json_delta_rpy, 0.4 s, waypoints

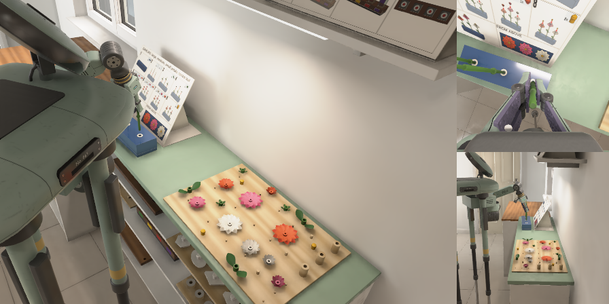R 618 58 188, 37 -9 -93, -23 -97 0, 8. Base. Camera -438 -566 878, 78 20 -59, 29 -95 7

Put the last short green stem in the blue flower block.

{"arm": {"position": {"x": 0.1, "y": 0.4, "z": -7.2}, "rotation": {"roll": 0.3, "pitch": -0.1, "yaw": 0.1}, "grip": 0.00}, "base": {"forward": 0.1, "left": 0.1, "turn_left": 0.0}}
